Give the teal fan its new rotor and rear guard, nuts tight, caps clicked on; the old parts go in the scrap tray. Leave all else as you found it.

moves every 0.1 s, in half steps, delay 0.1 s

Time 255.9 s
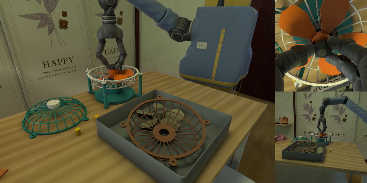C526 R471555440500600499596500527017t500479676i515519678m485518677e461451548

R504502502501514502500
R504502502501530502500
R504502502500538500500
R503502503500538500500
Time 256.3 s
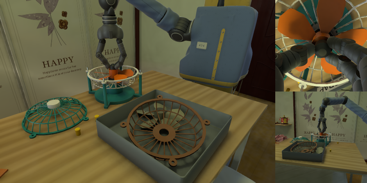C526 R471555440500600500599501513017t500479676i515519677m485518677e461451548

R503502503500538500500e494508499
R504502502500538500500
R504502502500538500500
R504502502500538500500
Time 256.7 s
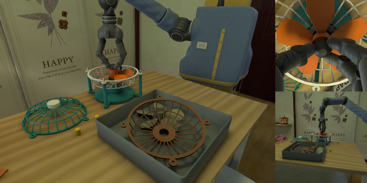C526 R471555440500600499599500485017t500479676i515519677m485518677e460453548

R504502502500538500500e506494498
R504502502500538500500e514478499
R507502502501538502500
R504502502501538502500
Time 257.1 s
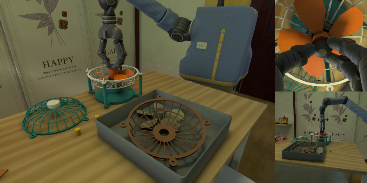C526 R471555440500600499591500458017t500479676i515519677m485518677e461451549

R504502502500538500500
R504502502500538500500e494510499
R504502502500538500500
R506502501500536500500
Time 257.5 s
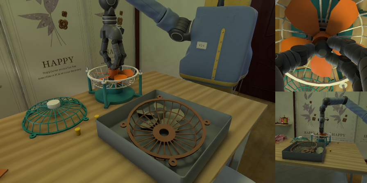C526 R471555441499600499576500435017t500479675i515519677m485518677e460452549

R506502501500536500500
R506502501500538500500
R506502501500538500500e495508497
R506502501500538500500
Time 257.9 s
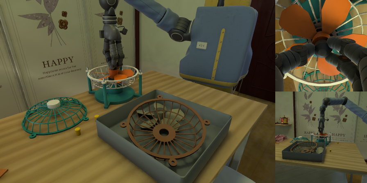C526 R471555441499600499555500417017t500479675i515519677m485518677e459453549

R506502501500538500500e506492498
R506502501500540500500e513482497
R506500501500540500500
R506500501500538500500i500477491
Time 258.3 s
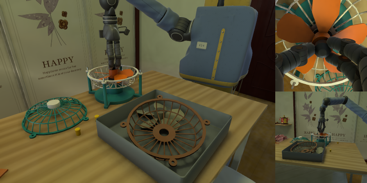C526 R471555441499600499531500405017t500479676i515519677m485519677e461451549

R506502501500528500500e497506497
R504502499500520500500
R504500499500516500500
R503496500500496500500
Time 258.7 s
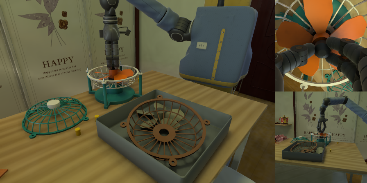C526 R471555441499600499513499401017t500479676i515517677m485519677e461451549

hold
hold
hold
hold
R503496500500498500500
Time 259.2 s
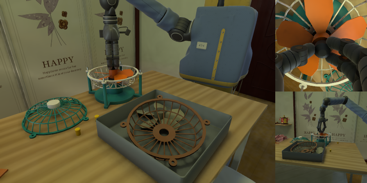C526 R471555441499600499516499401017t500479676i515518677m485519677e461451549

R502494499503498500500t500523490i500484494m500482494
R503492497t500508497i500494498m500494498
Rt500499500i500501500m500501500
R503494500500500500500t500498500i500502500m500502500
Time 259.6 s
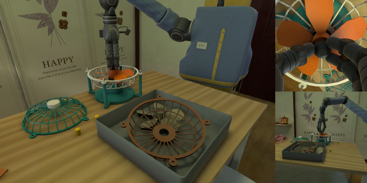C526 R472555441500600500517500401019t500478676i515518678m485519677e461451548

Rt500498500i500504500m500503500
Rt500498500m500503500
R503496500t500498499
Ri500502500m500502500
Rt500499500i500503500m500502500
R503486500i500503500m500502500
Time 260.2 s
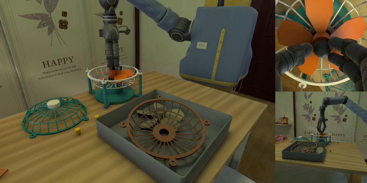C526 R471555441500600500517500401027t500474676i515522678m485524678e461451548

R503466500t500499501i500503500
R497456497t500491500i500510500m500509500
R488460489500502500500t500485500i500515500m500515500
R473474473500506500500t500487500e511490476
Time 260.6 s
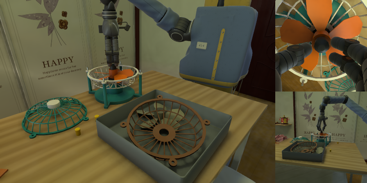C526 R471549440500600500517500401033t500471676i515527678m485527678e462449549

R454490455500510500500e510498458
R438504442500514500500e505508442
R426514434500516500500e503518431
R420516429500516503500
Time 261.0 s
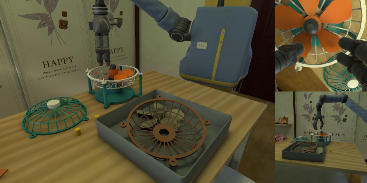C526 R462547432501600500510500401058t500459676i515540678m485540678e465448541

R418516427500516503500
R420518426500518503500e508532414
R421526427497518503500e509536413
R424536431497516503500e508544411
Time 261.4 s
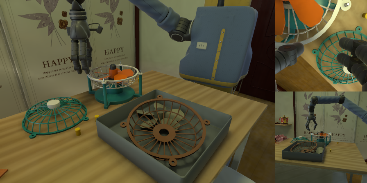C526 R444551417501600501498501400059t500459676i515540678m485540678e466452524

R425548435498516504500e505554411
R429552437498514504500e507562410
R434554440500514503500e513566410
R444546450498512501500
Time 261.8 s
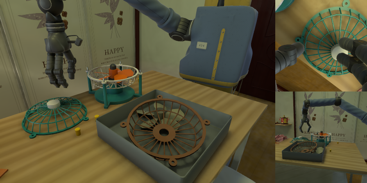C526 R428560403501600500487501401059t500459676i515540678m485540678e469462506

R457532460497510503500
R474520477498506504500
R490506490
hold
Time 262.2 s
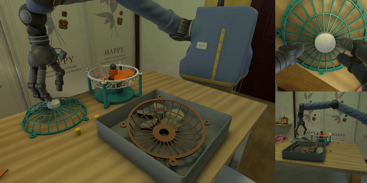C526 R418568395501600500480500402059t500459676i515540678m485540678e471471493

hold
hold
hold
hold
hold
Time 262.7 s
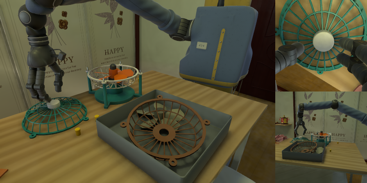C526 R418568394500600500480500402059t500459676i515540678m485540678e471471493

hold
R506516498
R506534495500502500500
R505542496
R504534499
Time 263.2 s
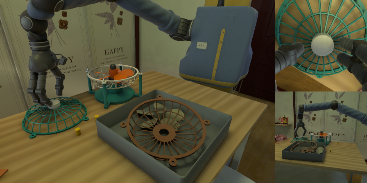C526 R418573393500600500479500402059t500459676i515540678m485540678e470473492

R504518502
hold
hold
Rt500504500i500496500m500496500
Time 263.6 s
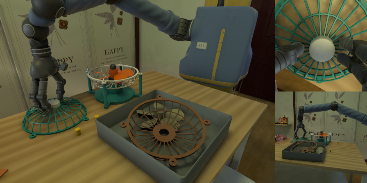C526 R418577393500600500479500402059t500459676i515540678m485540678e469476492

Ri500495500
Rt500504500m500496500
Rt500504500i500495500m500496500
Rt500504500i500495500m500496500
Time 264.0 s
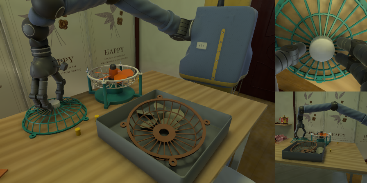C526 R418577393500600500479500402051t500463676i515536678m485536678e469476492

Rt500504500i500495500m500496500
Rt500504500i500495500m500496500
Rt500504500i500495500m500496500
Rt500504500i500495500m500496500
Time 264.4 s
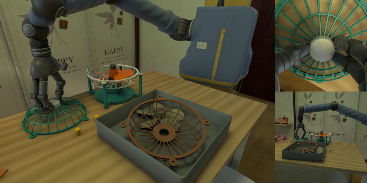C526 R418577393500600500479500402041t500467676i515530678m485532678e469476492

Rt500504500i500500501m500496500
Rt500499500i500501500m500500501
Rt500506498i500494498m500496499
Rt500513496i500488496m500490497
Rt500514496
Rm500490497
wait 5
R504494502
hold
hold
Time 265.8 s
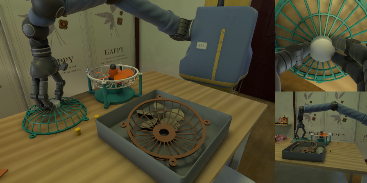C526 R418577393500600500479500402035t500470676i515527678m485529678e469476492

hold
R501468502
R503436503e523476484
R505402503t500514496i500489497m500490497
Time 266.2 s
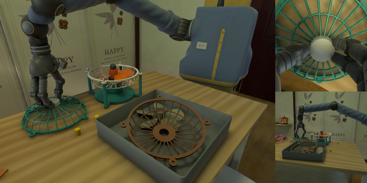C526 R418574393500600500479500402035t500470676i515527678m485529678e469475492

R509384505500500500500
R511378507t500516495i500487497m500488497
R516386513t500517494i500486496m500487496e551448480
R534402529t500518494i500485496m500486496e539432510
